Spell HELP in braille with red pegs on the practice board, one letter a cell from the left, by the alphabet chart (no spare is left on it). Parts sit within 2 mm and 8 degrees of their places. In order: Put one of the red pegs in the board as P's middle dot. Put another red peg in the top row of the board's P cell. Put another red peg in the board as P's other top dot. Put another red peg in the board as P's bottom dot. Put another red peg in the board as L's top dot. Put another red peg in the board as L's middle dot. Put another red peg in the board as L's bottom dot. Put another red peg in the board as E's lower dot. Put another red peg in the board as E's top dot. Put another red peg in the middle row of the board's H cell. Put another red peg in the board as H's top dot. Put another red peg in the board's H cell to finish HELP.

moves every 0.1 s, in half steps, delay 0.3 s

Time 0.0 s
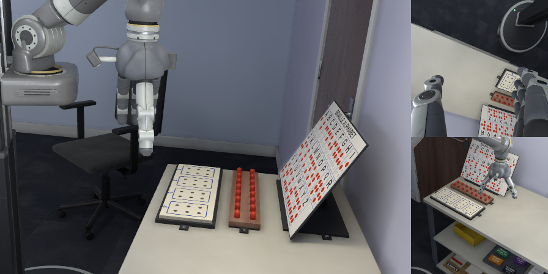C519 R472574464500600500476500597152t500408676i530590678m500590678r470590678e454488560

hold
Ri500503499r500503499
Ri500513494r500513494
Ri500520490r500520490
Ri500528483r500528483
Ri500522485r500522485
Ri500512491r500512491
Ri500506495r500506495
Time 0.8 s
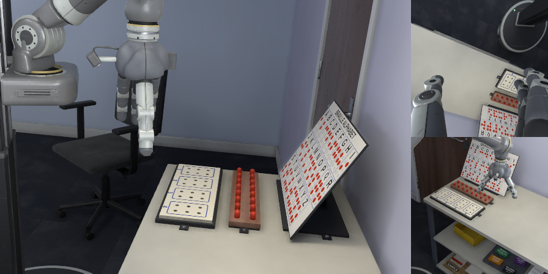C519 R472574464500600500476500597152t500408676i530610668m500590678r470610668e454488560

Ri500503497r500503497
Rt500501500m500499500
R503502504t500509500i500502498m500491500r500502498
R508506511500498500500t500512500m500488500
R515514519500496500500t500511499m500489499
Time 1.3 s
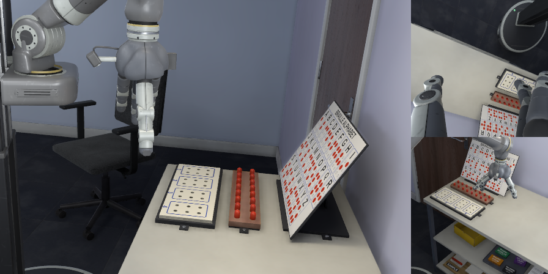C519 R472574464500600500476500597152t500407676i530622659m500590678r470622659e454488560

R523522530500494500500t500509499m500490499
R535530542500494500500t500508500m500489500
R543536551500492500500t500507500m500488500
R549542559500490500500t500507500m500488500
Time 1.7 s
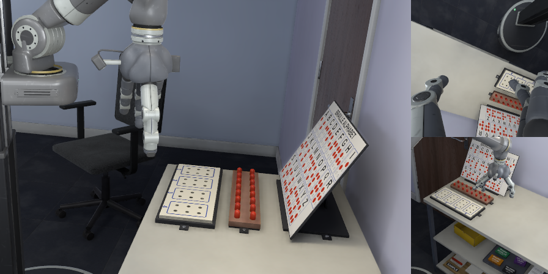C519 R476577468500600500473500596132t500421676i530622660m500575678r470622660e455489563

R552546565500488500500t500507500m500488500
R553548568500488500500t500507500m500488500
R553548568500488500500t500508500m500488500
R554546566500488500500t500509500m500488500
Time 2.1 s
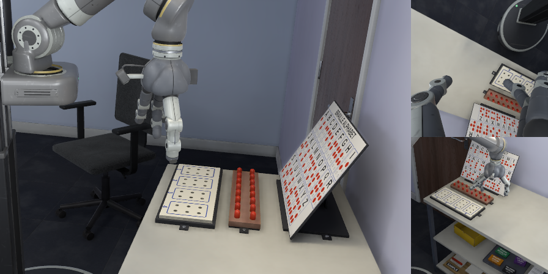C519 R486586481500600500466500594109t500429676i530622660m500561678r470622660e459491573

R554548566500488500500t500509500m500488500
R554548566500488500500t500510499m500488500
R556548567500488500500t500510500m500488500
R556548567501488498500t500510500m500488500
